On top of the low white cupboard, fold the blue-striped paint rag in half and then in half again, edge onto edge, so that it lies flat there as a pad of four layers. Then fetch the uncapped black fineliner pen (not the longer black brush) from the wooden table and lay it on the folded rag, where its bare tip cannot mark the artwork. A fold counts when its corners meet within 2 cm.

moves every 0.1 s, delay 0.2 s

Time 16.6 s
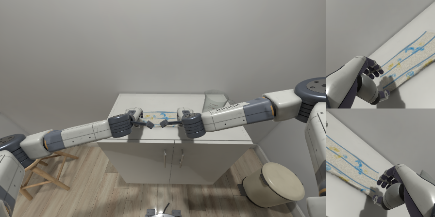C544 R523619349500597524497476597027t515526625i521567625m504568625r488567621l472570609e600549306 L468621352501596527492527404043t515482624i521424626m504424625r487424621l472422609e387586288 E500543

R537466484487490499500 L509489506493518502500e497482505
R535464484490490499500 L508490506494517502500e501482507
R533461485493490499500 L509490507494517502500
R531459486496490499500 L509491506495518502500
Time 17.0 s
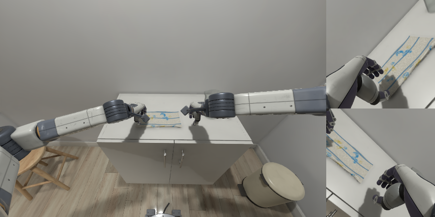C544 R540603340500600504483497598027t515526625i521567625m504568625r488567621l472570609e620536286 L472616353503599515466515407044t515483624i521424626m504424625r487423621l472421609e385577290 E500543

R527460488498490500500 L509491507495518502500
R523465489499491500500 L509492507495518502500
R518473492500493500500 L510493508495517502500
R513481494500495500500 L510494508496518502500
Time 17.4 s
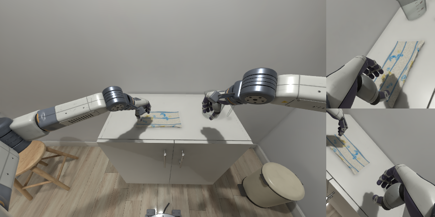C544 R550589335500600500471500596027t515526625i521567625m504568625r488567621l472570609e629535273 L475613355502600508446508416044t515483624i521424626m504424625r487423621l472421609e386573293 E500543

R508488497 L510494508497518502500
R503495499499499499500 L511495508498518501500
L512496508499518501500
L513498509499518500500
